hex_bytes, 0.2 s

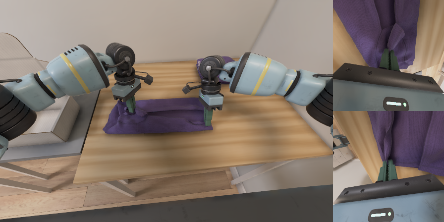R 162 432 283, 5 89 -46, -8 46 88, 4. L -141 417 338, 1 97 -23, -36 -21 -91, 3. Base. Head -5 52. Camera 459, 0 79 62, 100 0 0

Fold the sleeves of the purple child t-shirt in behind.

8007FC7F07A67F9805D4B8018028008297F07FCD59800800800800800
